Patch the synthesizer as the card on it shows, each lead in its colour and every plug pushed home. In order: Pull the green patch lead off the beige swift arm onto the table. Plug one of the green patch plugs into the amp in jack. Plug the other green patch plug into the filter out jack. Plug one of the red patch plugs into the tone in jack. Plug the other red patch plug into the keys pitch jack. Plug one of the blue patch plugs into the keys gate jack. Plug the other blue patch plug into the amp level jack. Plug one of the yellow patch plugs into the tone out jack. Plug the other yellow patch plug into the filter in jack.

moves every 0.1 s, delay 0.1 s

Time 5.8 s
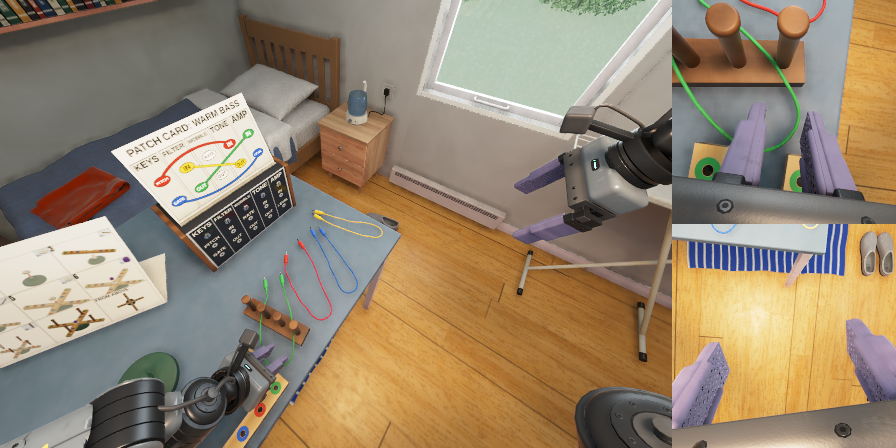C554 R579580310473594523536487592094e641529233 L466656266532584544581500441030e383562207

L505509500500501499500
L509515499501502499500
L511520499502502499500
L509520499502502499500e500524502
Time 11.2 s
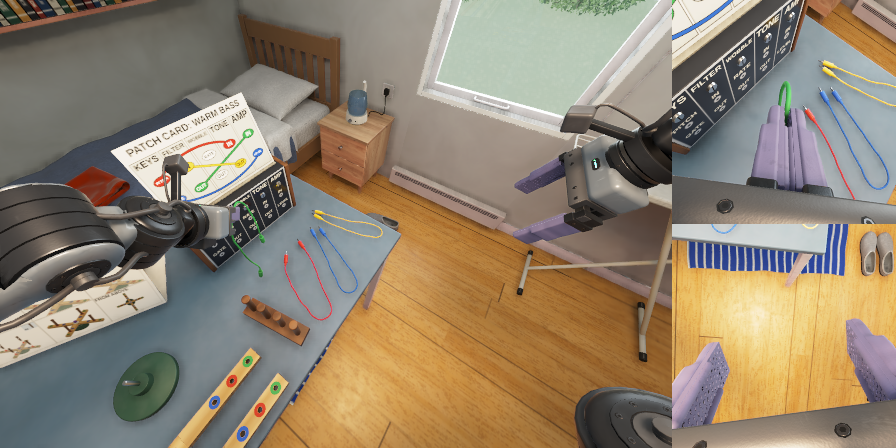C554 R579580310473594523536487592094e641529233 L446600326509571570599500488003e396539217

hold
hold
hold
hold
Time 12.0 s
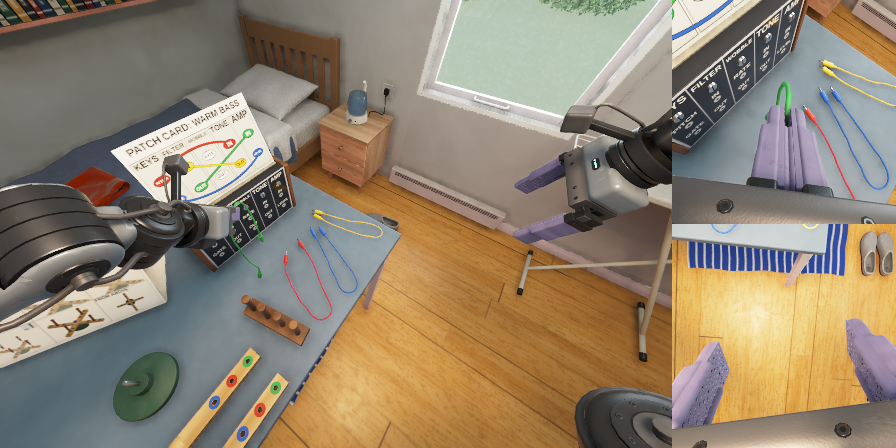C554 R578580310473594523536487592094e641529233 L446600326509571570599500488003e396539217

hold
hold
hold
hold
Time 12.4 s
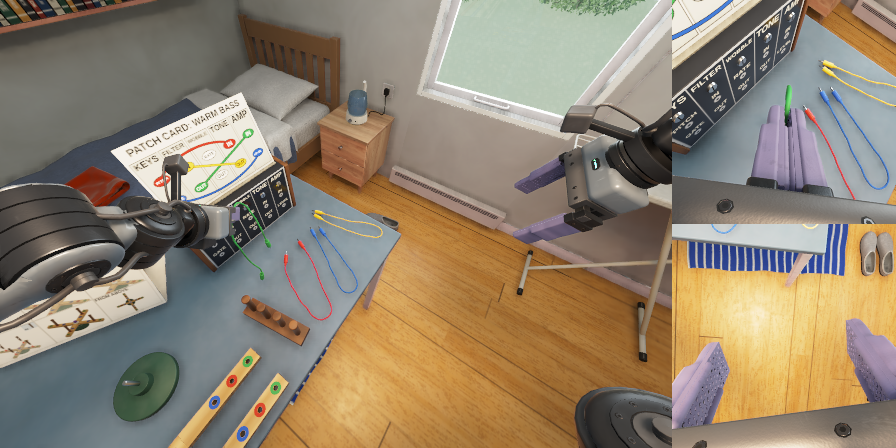C554 R578580310473594523536487592094e641529233 L446600326509571570599500488003e396539217

hold
hold
hold
hold
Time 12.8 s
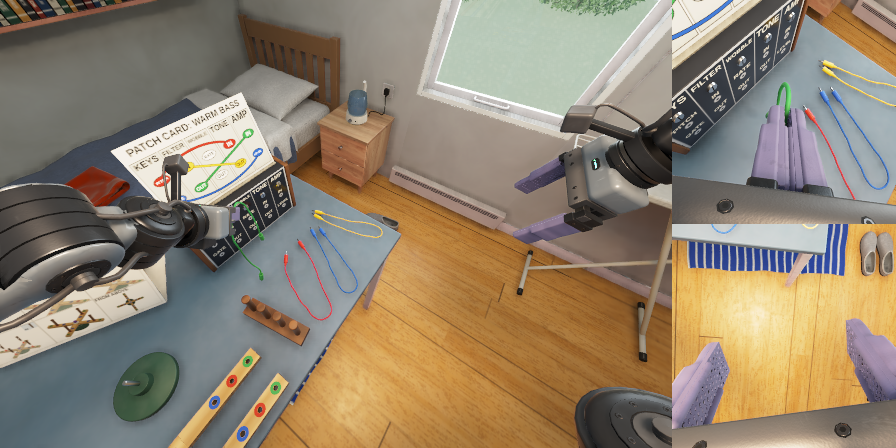C554 R578580310473594523536487592094e641529233 L446600326509571570599500488003e396539217

hold
hold
hold
hold
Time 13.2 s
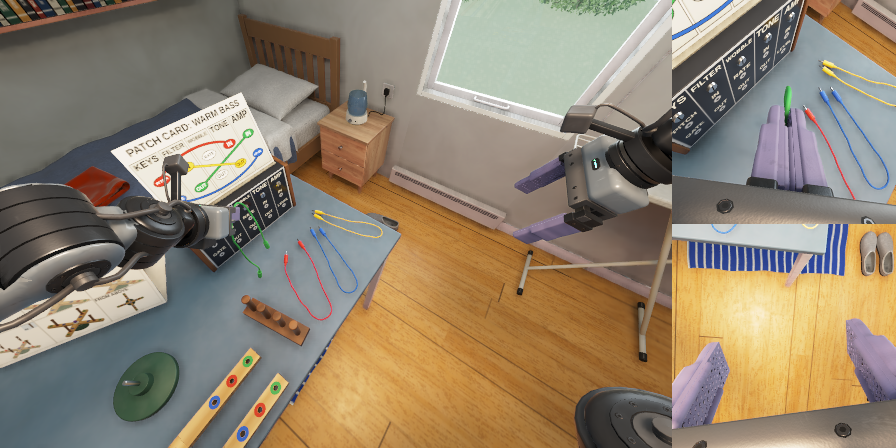C554 R579580310473594523536487592094e641529233 L446600326509571570599500488003e396539217

hold
hold
hold
hold
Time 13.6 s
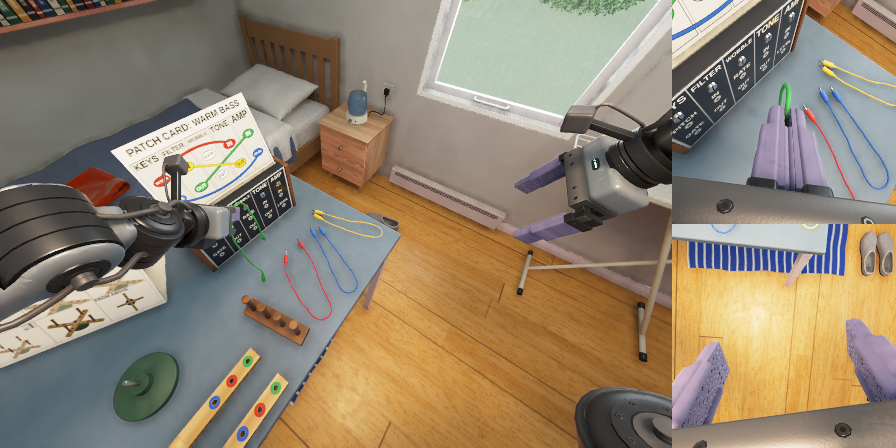C554 R579580310473594523536487592094e641529233 L446600326509571570599500488003e396539217

hold
hold
hold
hold
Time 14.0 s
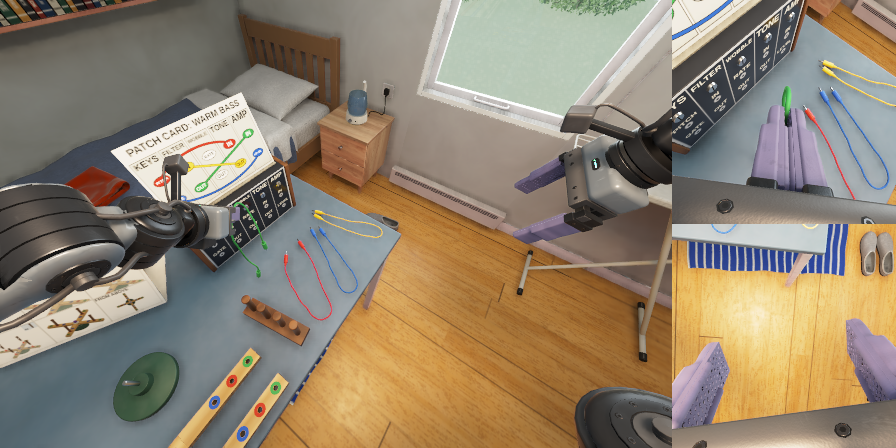C554 R579580310473594523536487592094e641529233 L446600326509571570599500488003e396539217

hold
hold
hold
hold
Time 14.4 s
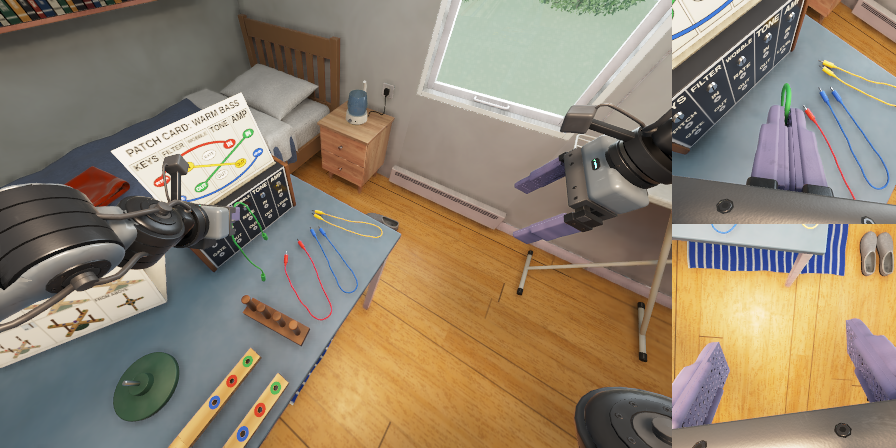C554 R578580310473594523536487592094e641529233 L446600326509571570599500488003e396539217

hold
hold
hold
hold
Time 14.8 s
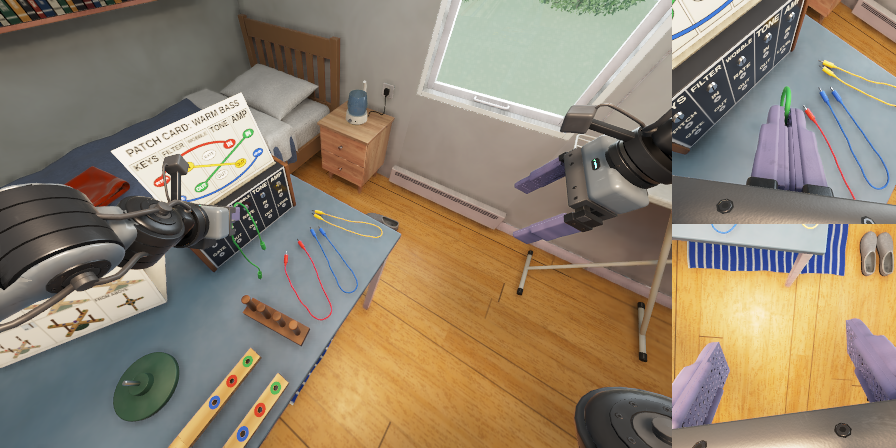C554 R579580310473594523536487592094e641529233 L446600326509571570599500488003e396539217

hold
hold
hold
hold
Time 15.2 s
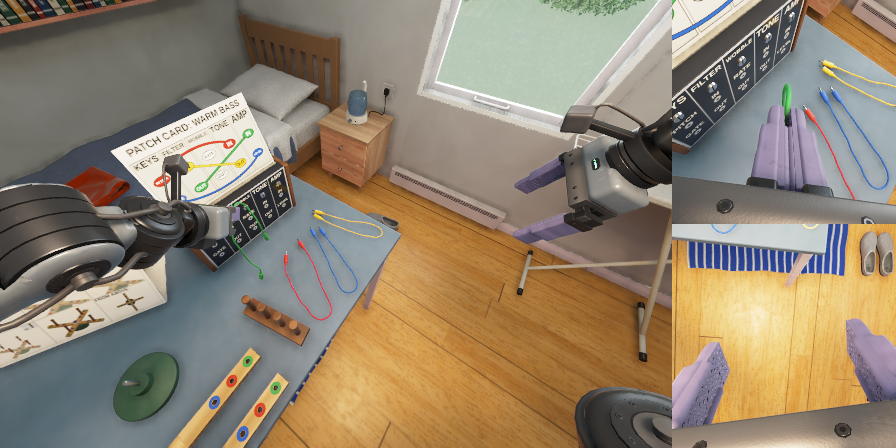C554 R578580310473594523536487592094e641529233 L446600326509571570599500488003e396539217

hold
hold
hold
hold
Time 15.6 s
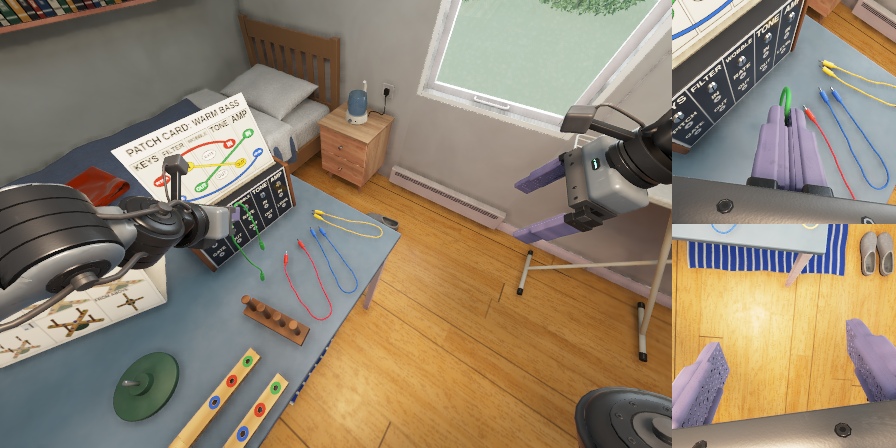C554 R578580310473594523536487592094e641529233 L446600326509571570599500488003e396539217

hold
hold
hold
hold
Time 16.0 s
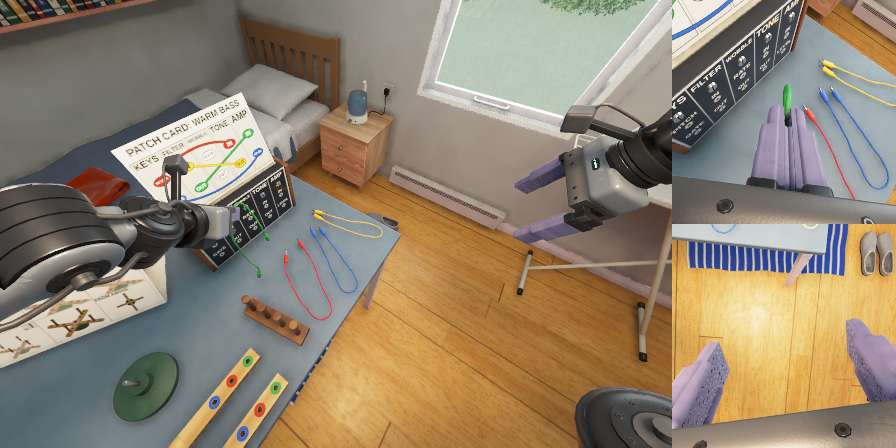C554 R579580310473594523536487592094e641529233 L446600326509571570599500488003e396539217

hold
hold
hold
hold
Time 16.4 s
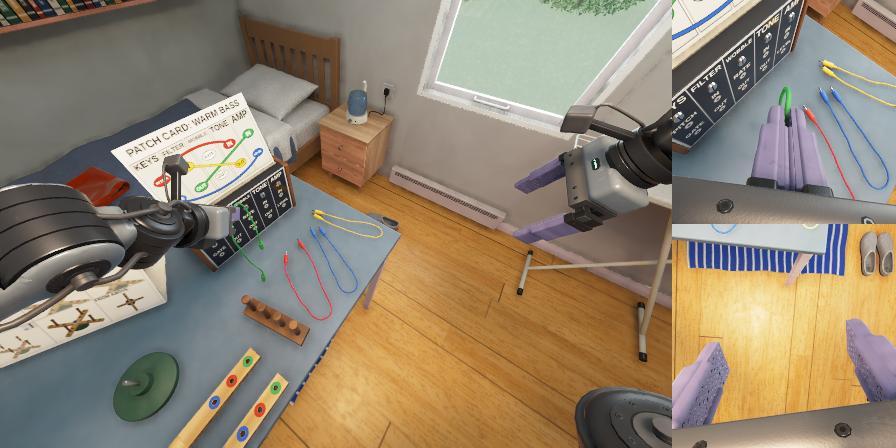C554 R578580310473594523536487592094e641529233 L446600326509571570599500488003e396539217

hold
hold
hold
hold
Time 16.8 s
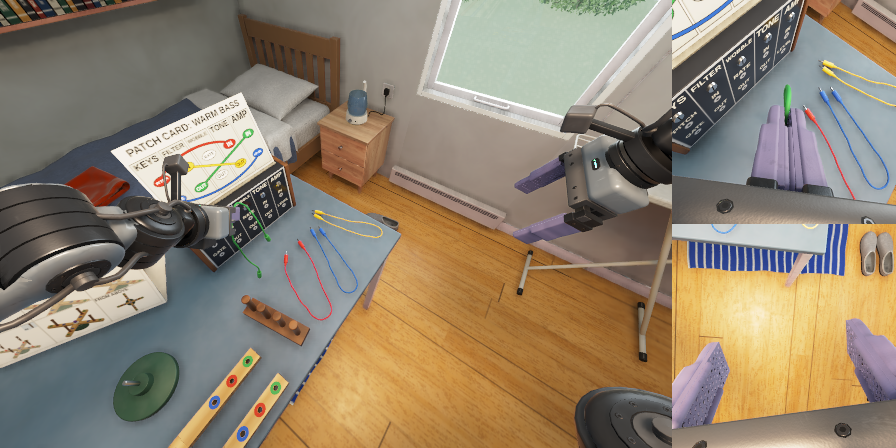C554 R578580310473594523536487592094e641529233 L446600326509571570599500488003e396539217

hold
hold
hold
hold
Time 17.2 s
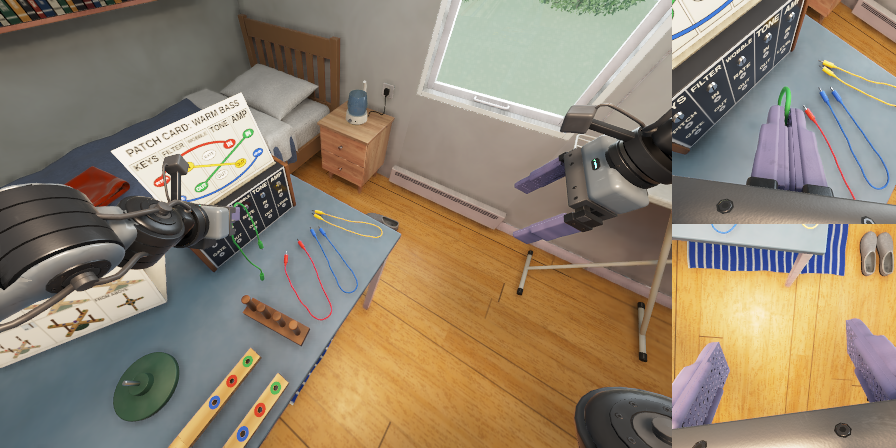C554 R578580310473594523536487592094e641529233 L446600326509571570599500488003e396539217

hold
hold
hold
hold
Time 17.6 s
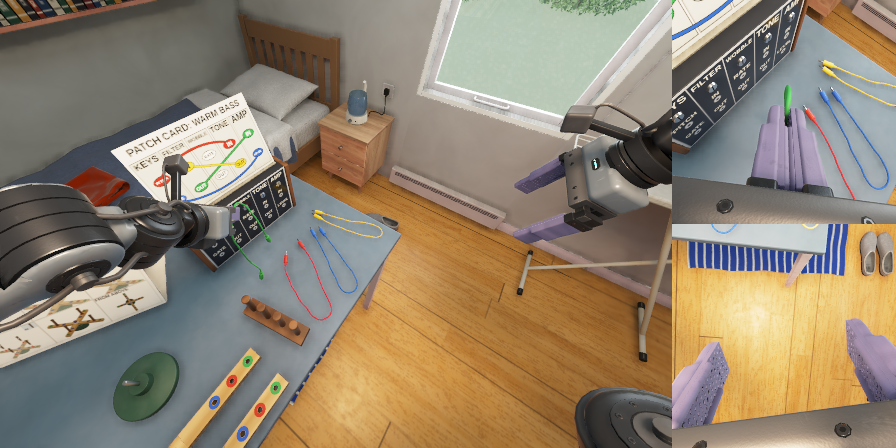C554 R578580310473594523536487592094e641529233 L446600326509571570599500488003e396539217

hold
hold
hold
hold
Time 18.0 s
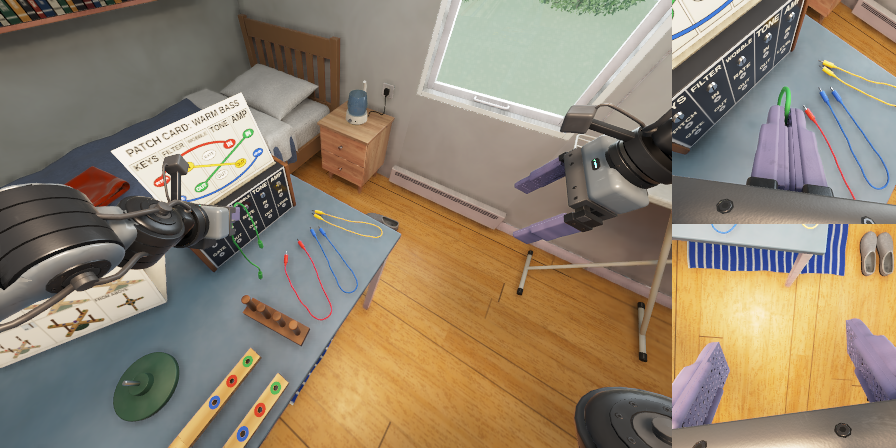C554 R579580310473594523536487592094e641529233 L446600326509571570599500488003e396539217

hold
hold
hold
hold
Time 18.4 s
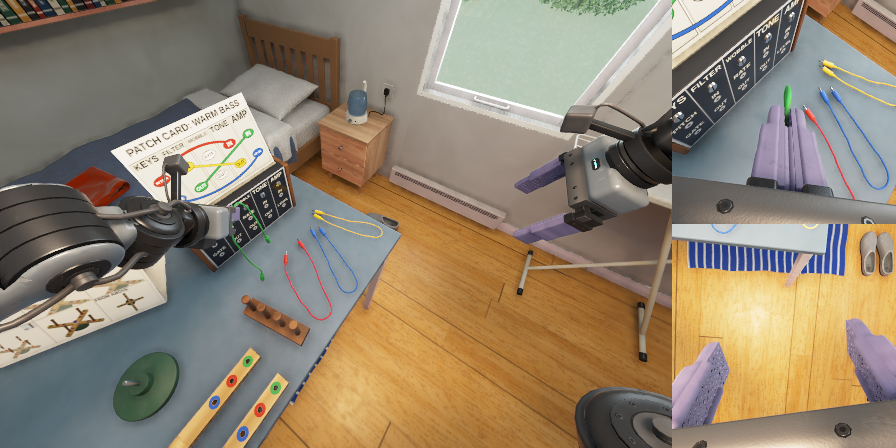C554 R578580310473594523536487592094e641529233 L446600326509571570599500488003e396539217

hold
hold
hold
hold
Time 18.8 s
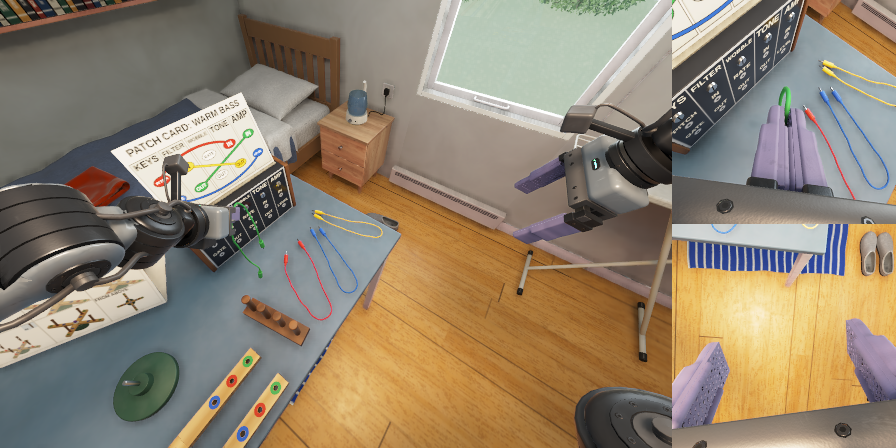C554 R578580310473594523536487592094e641529233 L446600326509571570599500488003e396539217

hold
hold
hold
hold
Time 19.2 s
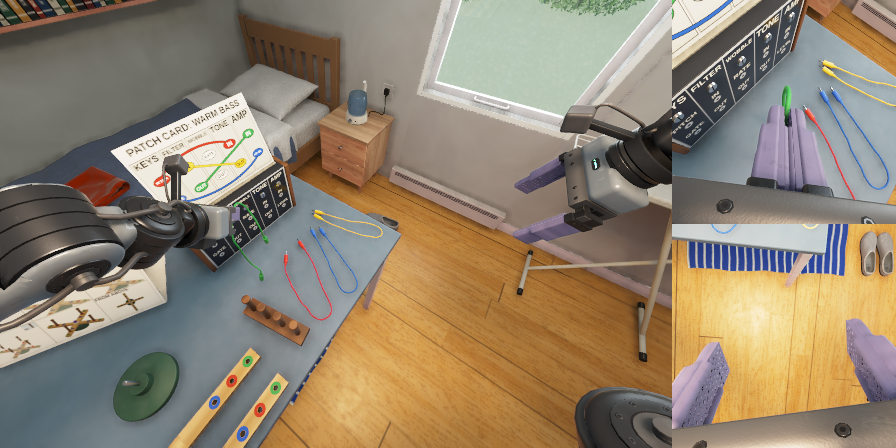C554 R579580310473594523536487592094e641529233 L446600326509571570599500488003e396539217

hold
hold
hold
hold
